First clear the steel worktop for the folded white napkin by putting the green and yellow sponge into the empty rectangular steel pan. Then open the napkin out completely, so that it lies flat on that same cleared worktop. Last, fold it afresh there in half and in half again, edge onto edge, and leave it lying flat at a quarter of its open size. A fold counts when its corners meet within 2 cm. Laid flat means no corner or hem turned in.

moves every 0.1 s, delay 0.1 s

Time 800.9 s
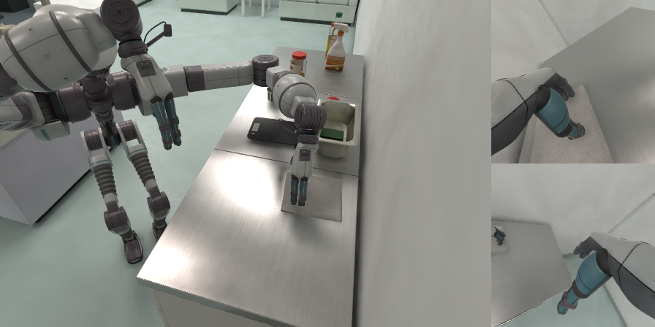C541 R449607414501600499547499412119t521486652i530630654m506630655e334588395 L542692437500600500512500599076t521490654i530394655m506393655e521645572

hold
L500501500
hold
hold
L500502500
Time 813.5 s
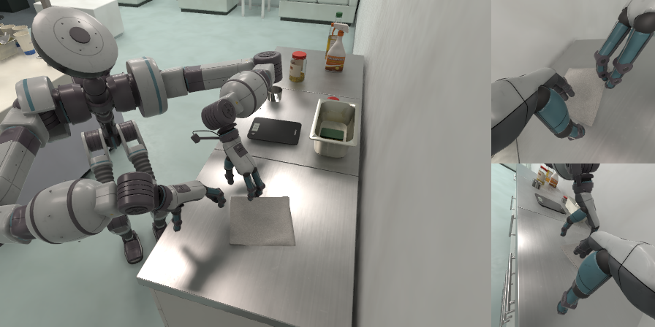C541 R463680403514598510581483556119t521486652i530630654m506630654e328661378 L495684434500600500428500569078t521491653i530393654m506393655e522635559

L500514494t500490500i500510500m500510500
L501511493500501500500t500489500i500511500m500511500
L500508495t500490500i500511500m500511500
L500506498t500491500i500504500m500505500
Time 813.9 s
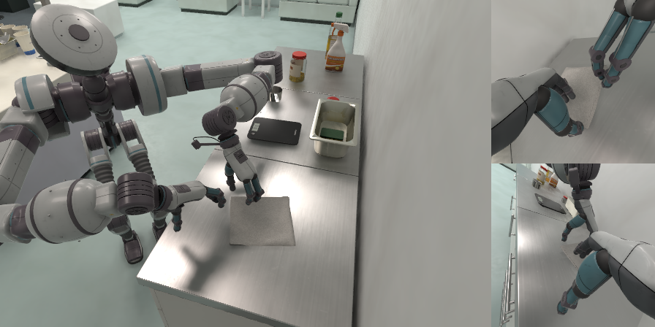C541 R463680403514598510581483557119t521486652i530630654m506630654e328660378 L495689431500600500429500570058t521481653i529404654m506403655e523635557

L500505499t500498500i500504500m500505500
L500505499t500498500
L500505499t500499500i500502500m500502500
L500506500t501487498i500508499m500504499
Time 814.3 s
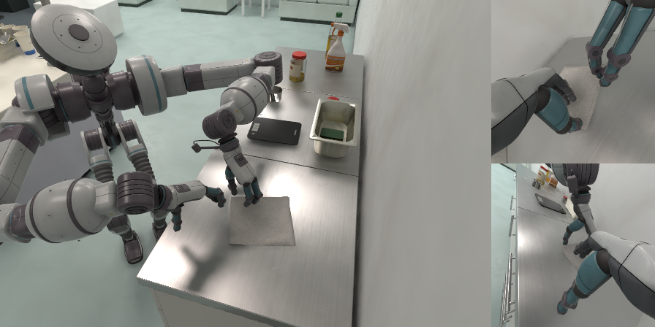C541 R463680403514598510581483557119t521486652i530630654m506630654e328660378 L495691430500600500429500570044t521475653i529411654m506410655e523635556

L500505500t500498500i500501500m500501500
L500505500t500493499i500504500m500503500
L500505500t499505501i500496501m499499500
L500505500
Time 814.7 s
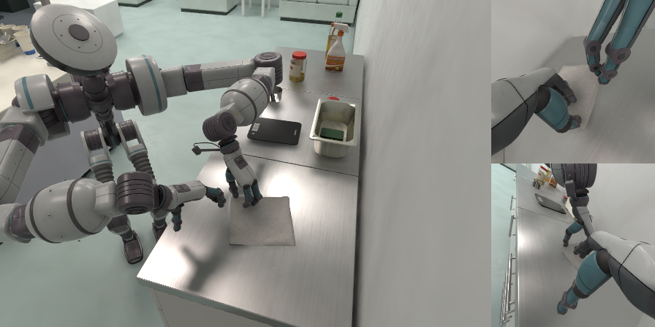C541 R463680403514598510581483557119t521486652i530630654m506630654e328660378 L495693430500600500429500570035t522469653i529414654m506413654e523636556

L500505500
L500504500m500499500
Lt500503500
hold
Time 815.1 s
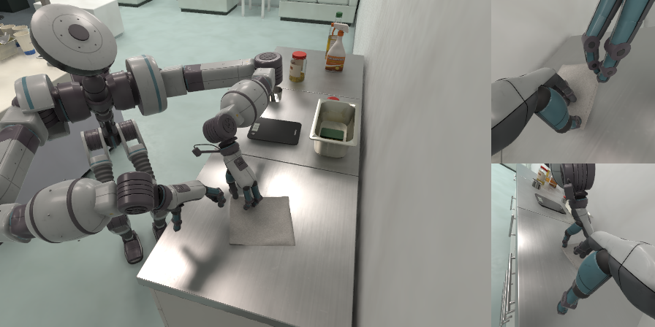C541 R463680403514598510581483557119t521486652i530630654m506630654e328660378 L495695430500600500429500570037t521470653i529412655m505412654e523636556

Lt500504500i501500500
Lt501504501
Lt501505501i501499500
L500501501
L500500500i500499500m500499501
L500500500t500504501
hold
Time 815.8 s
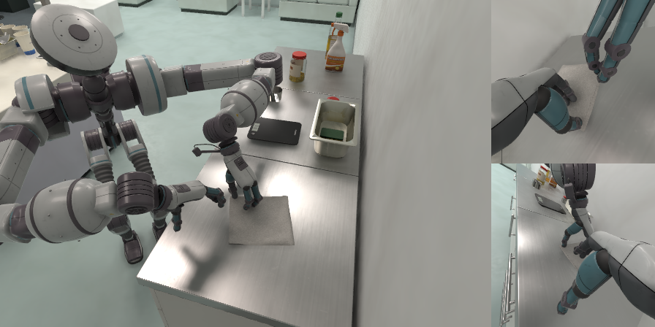C541 R463680403514598510581483557119t521486652i530630654m506630654e328660378 L495694430500600500429500570041t522473653i530412655m506411655e523636556

hold
L500500500t500501500
hold
Lt500495499i500503500m500505499
L502500499t500491499i500507500m500506499
L502500498t500488500i500510500m500506500
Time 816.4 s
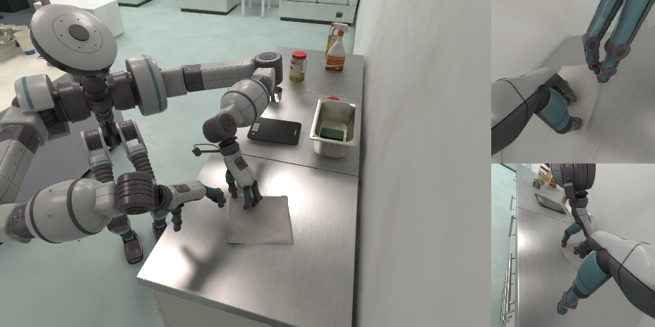C541 R463680403514598510581483557119t521486652i530630654m506630654e328660378 L495694430500600500429500570039t522473653i530413655m506414655e523636556

L502500498t500496500i500505500m500505500
L502500498t500497500i500504500m500505500
L503500498t500496499i500504499m500502499
L502500498t501482495i499512496m500505498
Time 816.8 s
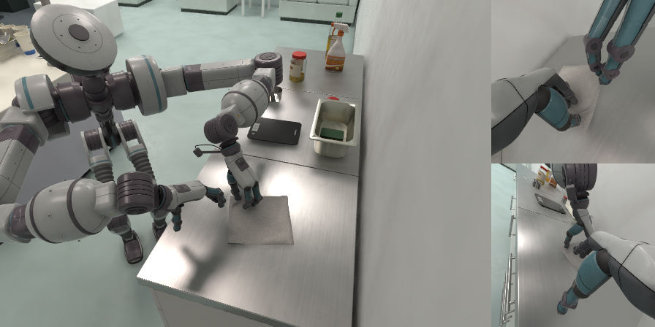C541 R463680403514598510581483557119t521486652i530630654m506630654e328660378 L496694429500600500429500570024t522465653i530421655m506420654e523636556

L502500498t503470490i499519494m501509497
L502500498i499516494
Lt499513504i500490503m500497502
Lt500509504i500497502m500497502
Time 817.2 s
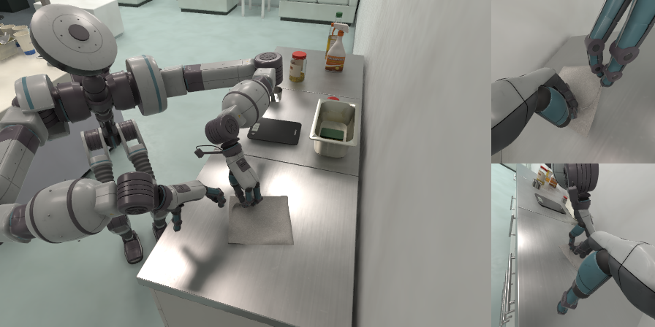C541 R463680403514598510581483557119t521486652i530630654m506630654e328660378 L497694428500600500429500570000t522446648i529431652m506428652e523636555

Lt501501501i500502500m500500501
Lt500508502i501495501m500498501
hold
hold
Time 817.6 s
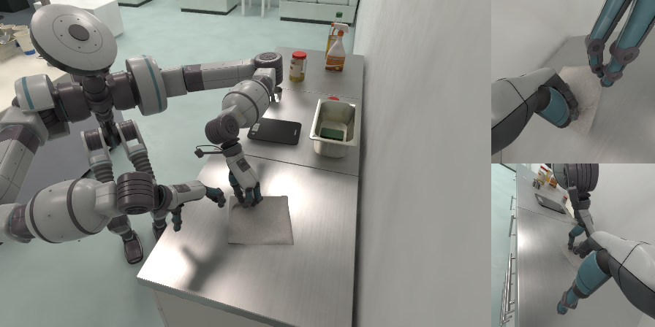C541 R463680403514598510581483557119t521486652i530630654m506630654e328660378 L497694428500600500429500570010t522456652i530426653m506425654e523636555

hold
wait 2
L500500499t500495500i500503500m500504500
L501500498i500504500m500505500
L502500498t500495500i500504500m500505500
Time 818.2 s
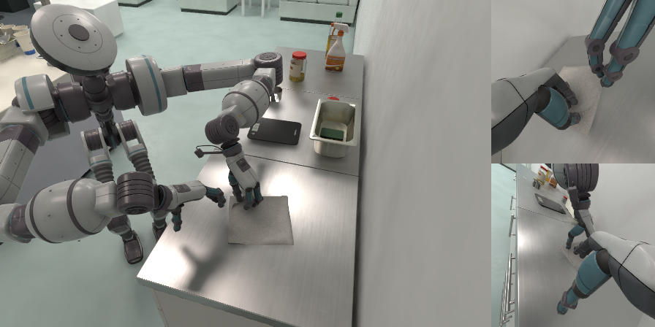C541 R463680403514598510581483557119t521486652i530630654m506630654e328660378 L497694428500600500429500570019t522462653i530422654m506423655e523636555

L502500498t499495500i500504500m500505500
L502500499i500504500m500505500
L502500499t500496500i500504500m500505500
L502500498t500495500i500505500m500505500
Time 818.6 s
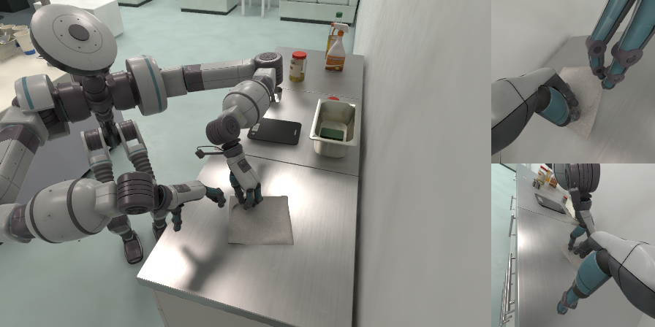C541 R463680403514598510581483557119t521486652i530630654m506630654e328660378 L498694427500600500429500570006t521455653i530427654m506430655e523636555

Lt500495500i500505500m500505500
Lt500495500i500505500m500505500
Lt500495500i500505500m500505500
L500500500t500494500i500505500
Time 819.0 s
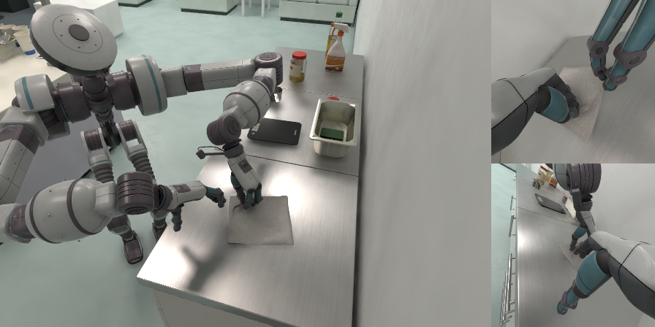C541 R463680403514598510581483557119t521486652i530630654m506630654e328660378 L498694427500600500429500570000t521450654i530433655m506436655e523636554

Li500506499
Lt501491497i499506498m500504498
Lt503477491i498516494m500508496
Lt504465483i498523489m501512493
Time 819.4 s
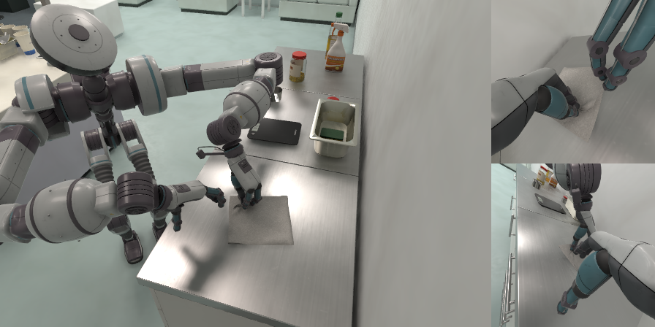C541 R463680403514598510581483557119t521486652i530630654m506630654e328660378 L498694427500600500429500570000t521448654i530436655m506439655e523636554

Lt506463482i498526487m501512493
hold
Li498525488
hold
Lm501510494
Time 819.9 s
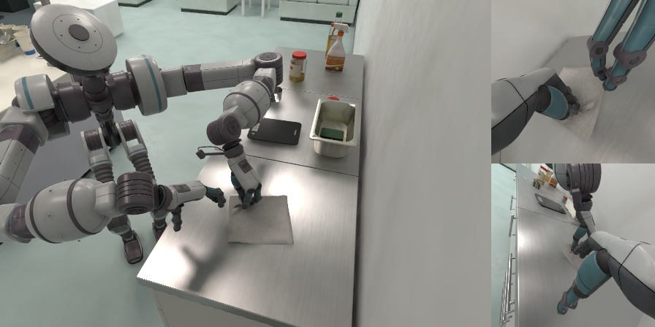C541 R463680403514598510581483557119t521486652i530630654m506630654e328660378 L498694427500600500429500570000t520445653i531436655m506441654e523636554

hold
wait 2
Lt506466483
L501498499e500502498
L504492496e500501497
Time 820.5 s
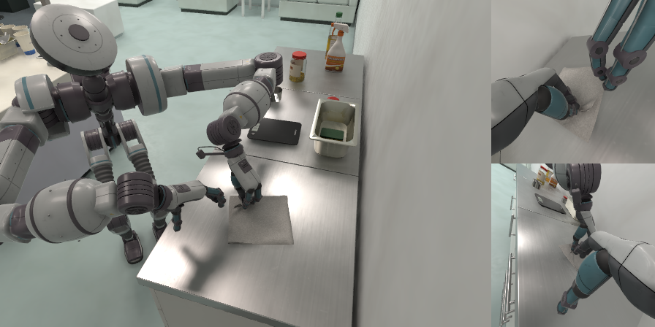C541 R463680403514598510581483557119t521486652i530630654m506630654e328660378 L498694427500600500429500570000t520444653i530435655m504443653e523636554

L506487494
L507484493
L507484493
L507484493
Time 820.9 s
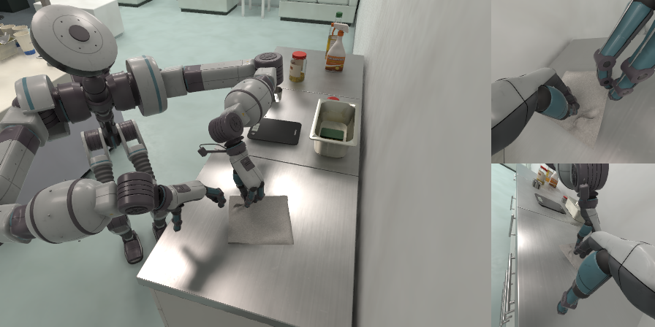C541 R463680403514598510581483557119t521486652i530630654m506630654e328660378 L501690425500600500429500570000t520444653i530435655m504443653e523635553

L506487494t502504500i500501499m502493501
L503493497
hold
Lt502488496i499511496m501502499
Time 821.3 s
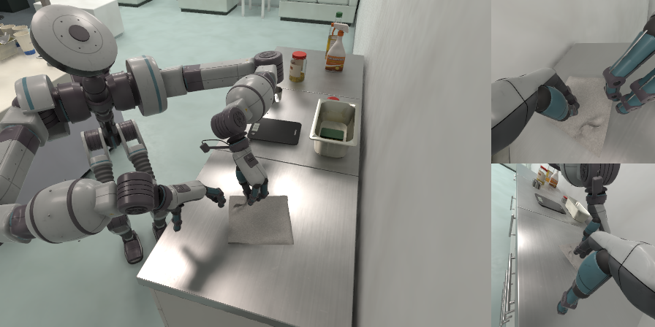C541 R463680403514598510581483557119t521486652i530630654m506630654e328660378 L503684422500600500429500570000t521447653i530434655m506439653e523633551

Lt504474489i499518492m500508496
Lt503481493i499513495m500505498
Lt502494498i499505498m500501500
Lt501500500i498501500m500499501
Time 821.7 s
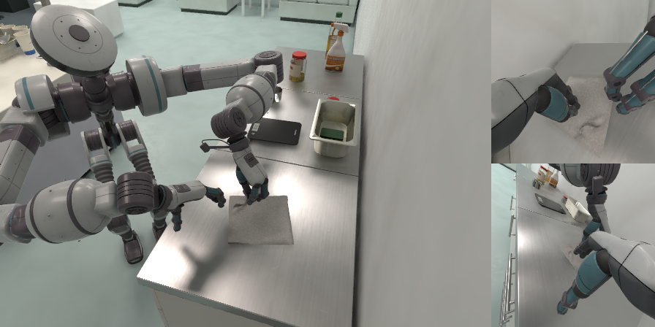C541 R463680403514598510581483557119t521486652i530630654m506630654e328661378 L503684422500600500429500570000t520446652i532436655m506438653e523633551

Lt501502500i499500500m500499501
Lm500499500
Li500501499
Lt501498499i500502499m500500499
hold
L498502503t501501499i500498500m500498500
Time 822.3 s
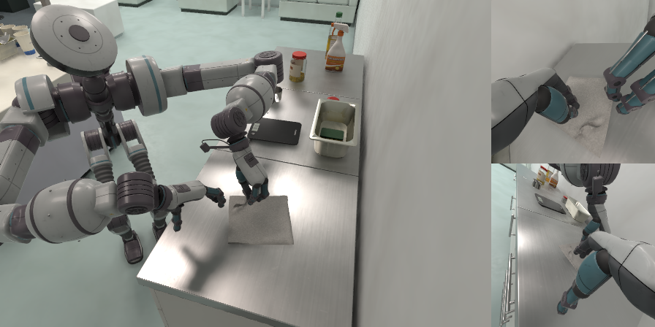C541 R463680403514598510581483557119t521486652i530630654m506630654e328661378 L503684422500600500429500570000t520449652i530435655m506436654e523633551

L495505507t500511501i501489501m500489501
L494507509t500519501i501488500m500482502
L494507509t500519501i500482500m500484500
L495507507t501512500i499488500m500489500
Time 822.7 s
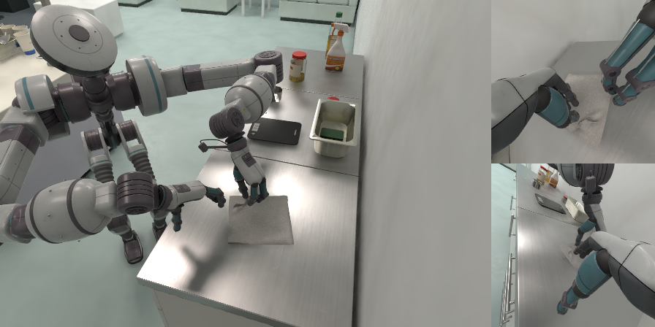C541 R463680403514598510581483557119t521486652i530630654m506630654e328661378 L501686425500600500429500570017t520461653i531425655m506423655e523633553

L497507504t501505500
L499506502t501501500
L499505501
L499505501t500499500i500501500
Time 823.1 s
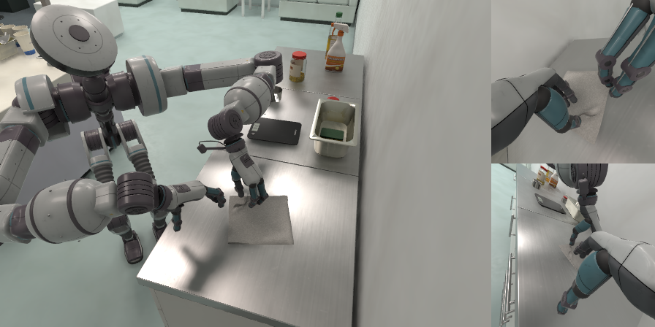C541 R463680403514598510581483557119t521486652i530630654m506630654e328661378 L500689427500600500429500570033t521469653i530415655m506416654e523634555

L500506500
L500506500e501506500
L500506500
L500506500
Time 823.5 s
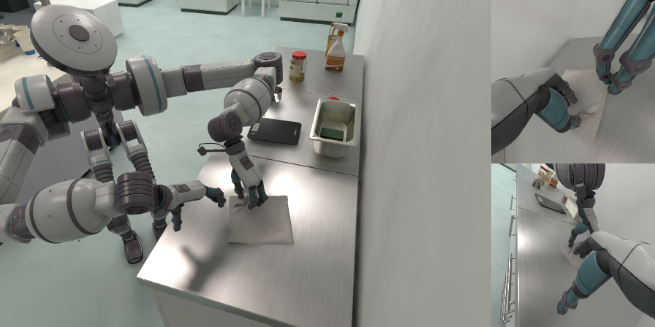C541 R463680403514598510581483557119t521486652i530630654m506630654e328660378 L499692427500600500429500570032t521469653i530416655m506416655e523636555

L500505500
L500505500
L500505500
hold
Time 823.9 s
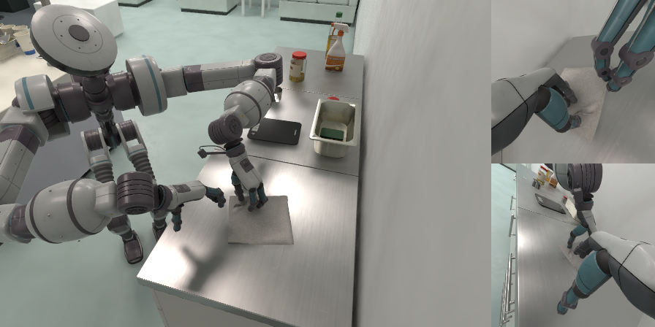C541 R463680403514598510581483557119t521486652i530630654m506630654e328660378 L500694427500600500429500570032t521469653i530416655m506416655e523637555

L500501500
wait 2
L501500499t500498500i500504500m500503500
L502501498t500496500i500506500m500505500
L502501498t500496500i500507500m500505500
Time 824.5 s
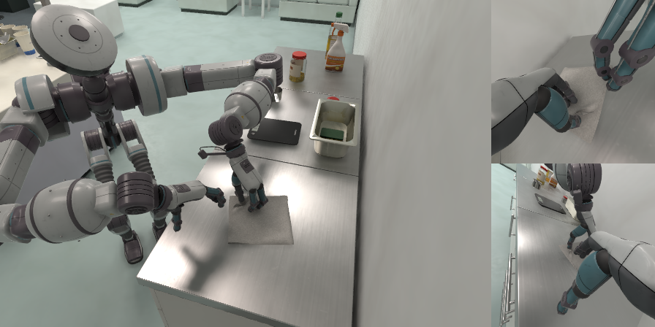C541 R463680403514598510581483557119t521486652i530630654m506630654e328660378 L500694427500600500429500570029t521468653i530418655m506417655e523637555

L502500498t500496500i500507499m500505500
L502501498t500496500i500507499m500505500
L502501498t500496500i500506500m500505500
L502500498t500496500i500504500m500505500
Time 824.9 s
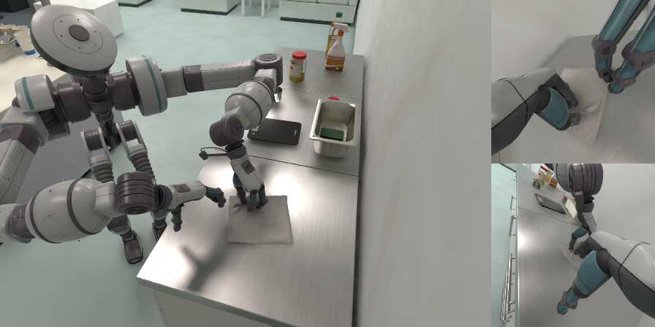C541 R463680403514598510581483557119t521486652i530630654m506630654e328660378 L501695426500600500429500570017t521463653i530426654m506424655e523637554

L502500498t500496500i500505500m500505500
L502501498t500496500i500506500m500505500
L502501498t500496500m500505500
L502501498t500496500i500506500m500505500
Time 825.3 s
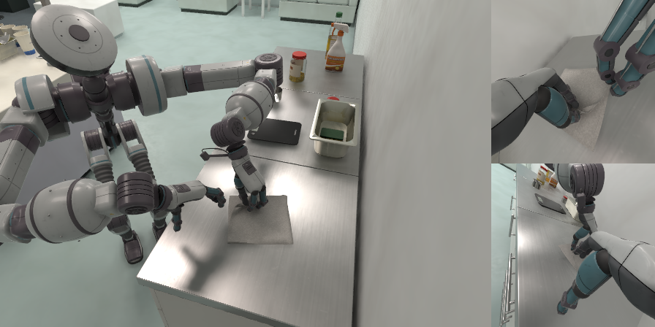C541 R463680403514598510581483557119t521486652i530630654m506630654e328660378 L502695425500600500429500570007t521458653i530432655m506430655e523636554

L502501498t500496500i500506499m500505500
Lt500495500i500505499m500506500
Lt500495500m500506500
Lt500494500
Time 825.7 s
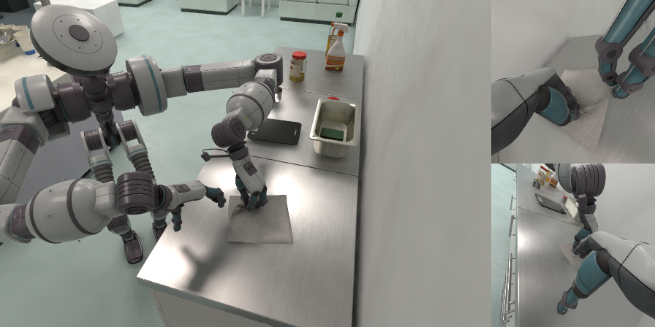C541 R463680403514598510581483557119t521486652i530630654m506630654e328660378 L502695424500600500429500570000t521455654i530437655m506436655e523636553

hold
Lt501485495i499511496m501505497
Lt503471489i498520492m501510495
Lt505461482i497527487m501513493
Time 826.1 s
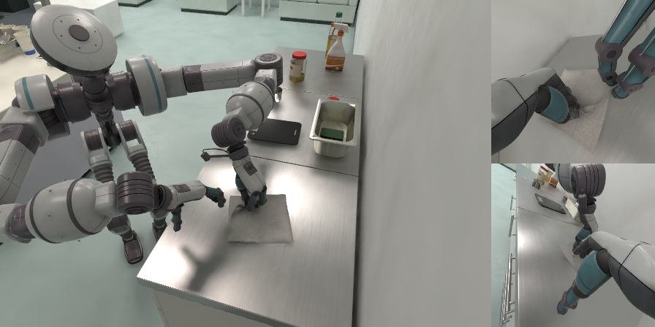C541 R463680403514598510581483557119t521486652i530630654m506630654e328660378 L502695424500600500429500570000t521453654i531436655m506439654e523636553

Li497527487
Lm502510494
hold
L501500499
L503495497
